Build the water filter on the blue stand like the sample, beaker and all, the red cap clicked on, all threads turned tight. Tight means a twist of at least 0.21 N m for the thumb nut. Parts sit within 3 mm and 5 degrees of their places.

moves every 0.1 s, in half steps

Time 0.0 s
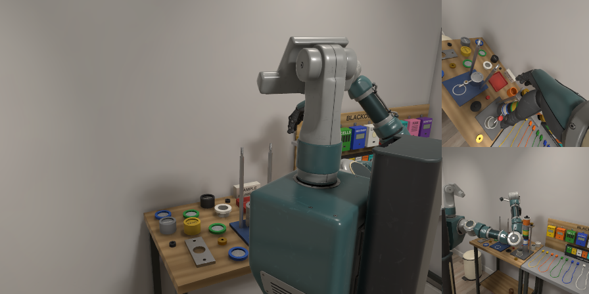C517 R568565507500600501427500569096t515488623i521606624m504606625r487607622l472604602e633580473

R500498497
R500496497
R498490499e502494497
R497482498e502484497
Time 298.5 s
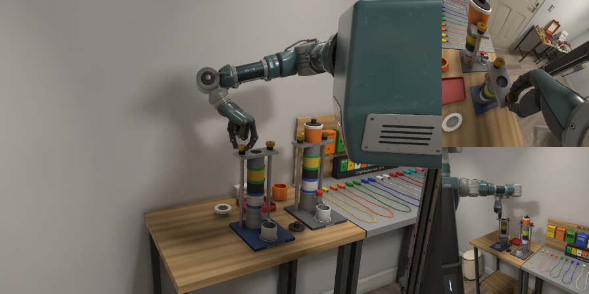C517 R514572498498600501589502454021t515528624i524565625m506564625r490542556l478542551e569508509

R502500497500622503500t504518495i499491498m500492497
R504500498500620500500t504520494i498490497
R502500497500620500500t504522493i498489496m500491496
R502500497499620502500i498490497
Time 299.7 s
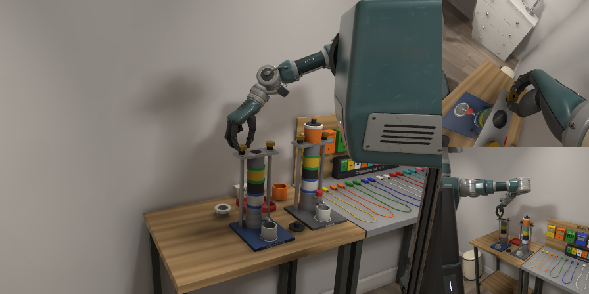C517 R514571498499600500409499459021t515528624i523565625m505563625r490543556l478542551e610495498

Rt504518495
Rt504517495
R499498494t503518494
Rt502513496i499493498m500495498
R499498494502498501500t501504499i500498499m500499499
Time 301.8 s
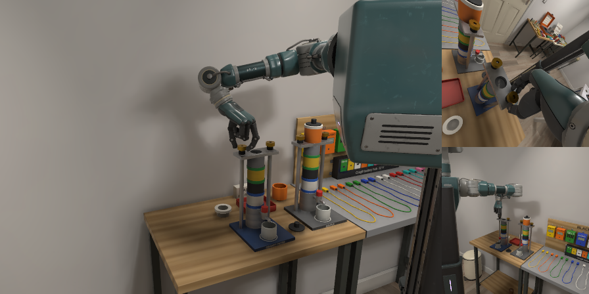C517 R514572498497600500593503464032t515524624i524570625m506570625r490540564l478539559e570508509

R501500498503380500500r500500502
R501502498500382500500
R500500497500382500500
R502498497500382500500
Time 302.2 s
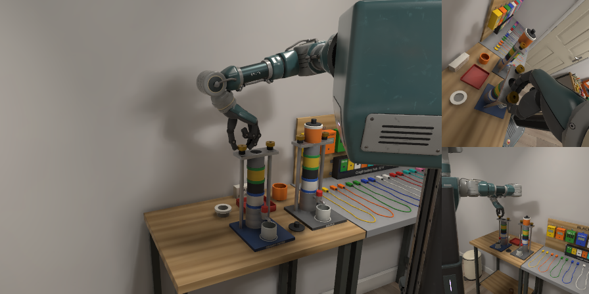C517 R514572498496600499590504544032t515524624i524570625m506570625r490540566l479539559e568508509

R502498497500382500500
R501500498500382500500
R501500498502382501500
R501498498502382501500
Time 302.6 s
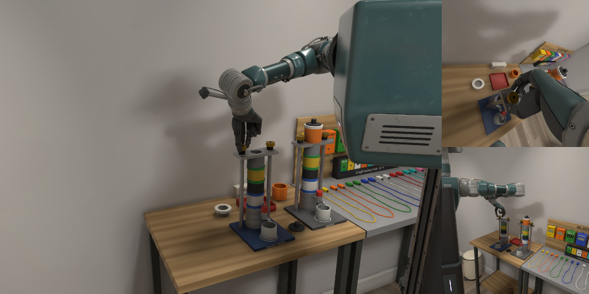C517 R514572498497600499528502596032t515523624i524570625m506570625r490540566l479539559e579506508

R501498498502382501500
R500498497500382500500e623470467
R500498497500382500500
R500498497499384502500e615470448
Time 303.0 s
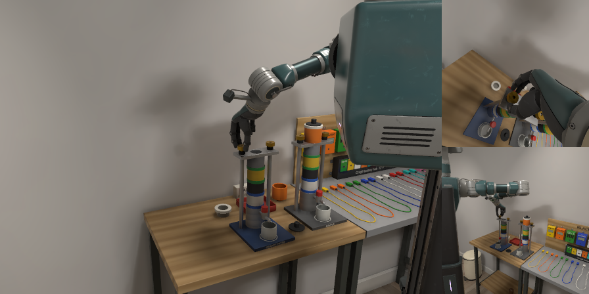C517 R514571498499600499449500586032t515523624i524570625m506570625r490540566l479539559e601501502

R501498498499388502500
R500496500498400503500
R500498500499416504500
R497496500499448504500
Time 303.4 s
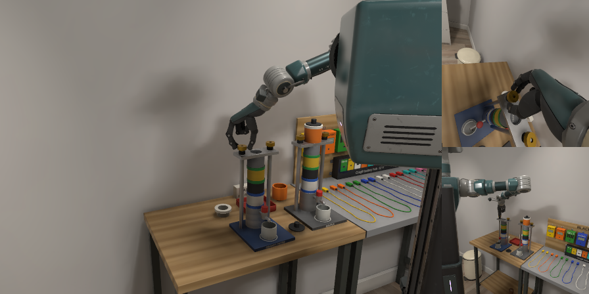C517 R514571498498600499407499537032t515523624i524570625m506570625r490540566l479539559e614493495

R497498500
hold
hold
hold
Rt500505500i500497500m500496500
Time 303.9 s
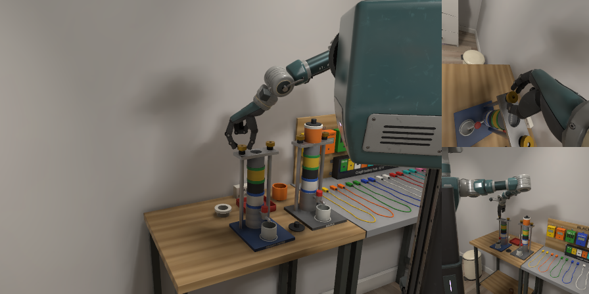C517 R514571498498600499406498533032t515524624i524570625m506570625r490540566l479539559e615492494

hold
Ri500497500
Rt500499500i500497501m500496501
Ri500497501
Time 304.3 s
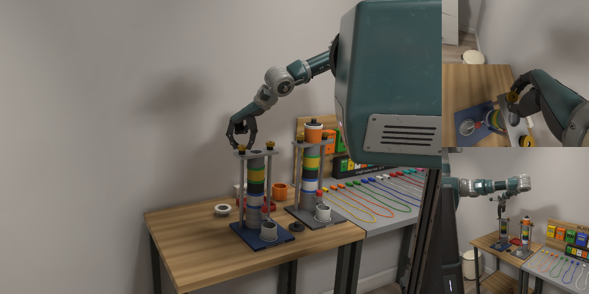C517 R514571498498600499406498533025t515526624i524567626m506565625r490540566l479539559e615492494

Rt500504499i500499500m500499500
Rt501513497i499496498m500497498r500501498l500500498
R500500497t501517496i499495498m500495497r500500497l501500497
hold
R497500498t502518495i499493498m500494497r500500497l501501497
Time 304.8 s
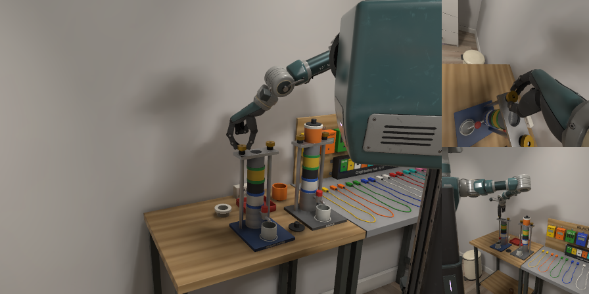C517 R514571498498600499406498533022t515528624i523565625m506564625r490540563l479539557e615492494

R498502496500516500500t502520494i499491497m499492497r500500497
R498502496500548500500t503523492i499490497m499491496l500500498
R497502498500578500500t504527490i499488496m499489495r500500497l500500498e478540518
R498502499500600500500t504528489i498487496l500500498
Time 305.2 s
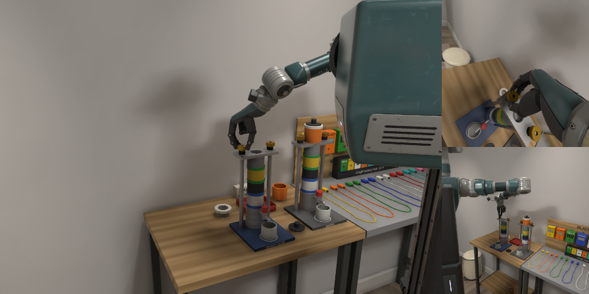C517 R515571498497600498424499565020t514529624i524565625m506563624r490540560l479540554e613496496

R497500500501612498500r500501497l500501498
R497502500501622498500t504527490l500501498
R497502500501626498500t504526491m500490496r500501498
R497500500501628498500t504524491i499489496m500491496l500501499
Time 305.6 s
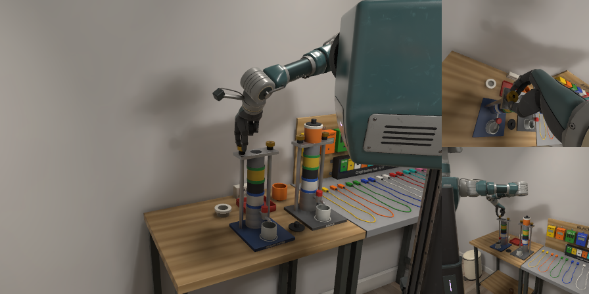C517 R515572498496600498497502600020t514529624i523565625m506563624r490541557l478541552e594503505

R499500502501628498500t504523492i499490497m500492497r499501499l500501499
R500502500501628498500t504522492i499491497
R500502500500628497500r500501499e417512508
R501502498500628497500t506522493r500502499
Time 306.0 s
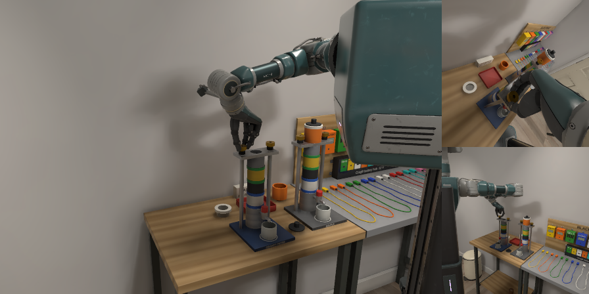C517 R514572498496600499575504566020t513529624i523564624m506563624r490542556l478542551e573507509

R501500498500628497500
R501500498498628499500t506523493
R501502498500628500500
R504502498500628500500
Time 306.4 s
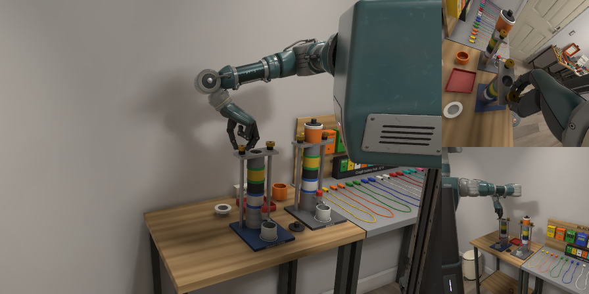C517 R514572498496600501599504484020t514529624i523565625m506564624r490543556l478542551e567508509

R504500498500628500500
R504500498498628499500
R502502497499628502500
R502502497499628502500
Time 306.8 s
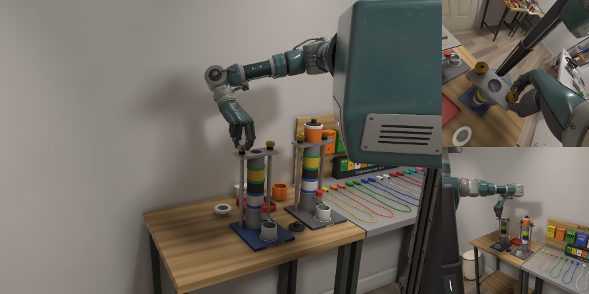C517 R514572498497600502551503414020t514529624i523565625m506564624r490543556l478542551e575507509

R502500497499630502500t505523492i498489497
R502502497500630500500
R502502497500628500500e600474477
R504500495499628502500
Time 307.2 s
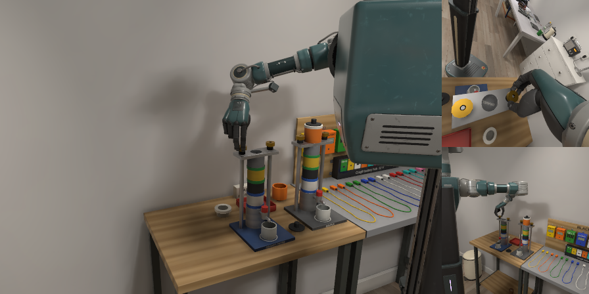C517 R514572498499600502466501406020t515529624i523565625m506563624r490543556l478542551e593502505

R501500496498624503500e598476463
R501500496499610502500
R501500496499586502500
R499500494499550502500
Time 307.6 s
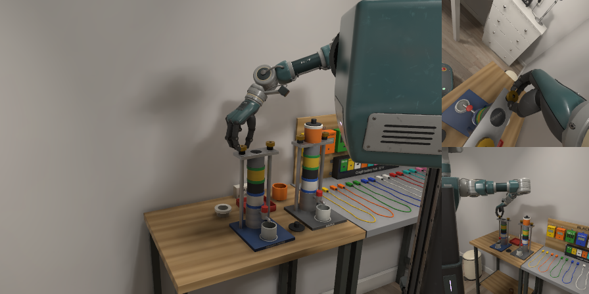C517 R514571499499600500414499449020t515529624i523566625m506564624r490543556l478542551e608497499

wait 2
R499500494t503521493i499490497m500492497
Rt501510498i500495499m500497499
R499500494500498500500t500499500i500501500m500501500
R499500494500492500500t500499500
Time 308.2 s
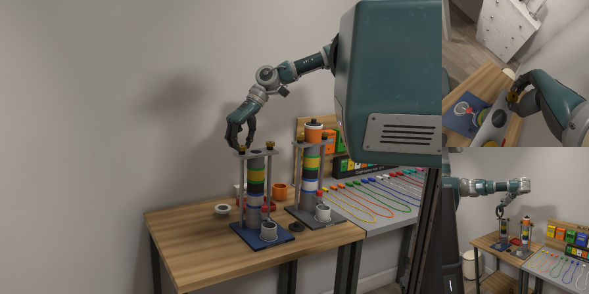C517 R514571498498600500412498452022t515528624i523566625m506564624r490543556l478542551e610496498

R499500494500466500500t500499500i500502500m500502500
R500500497502436501500t500499500i500502500m500502500
R500500497500408500500t500498500i500503500m500503500
R500500497500390500500i500501500
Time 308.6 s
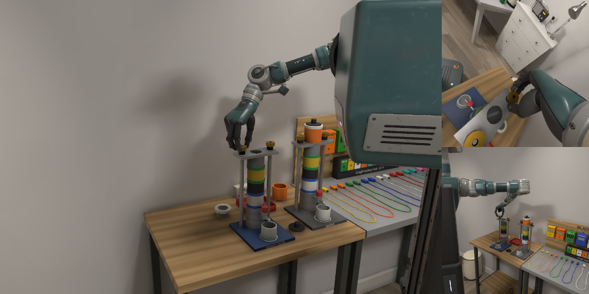C517 R514572498498600501437500422027t515526624i523568625m505567624r490543556l478542551e603499502

R500498497500382500500m500502500
R500498497500382500500i500499500m500501500
R502498497501382498500t500499500r500499502l500499501
R502500497501382498500i500501500m500501500r500498505l501497503
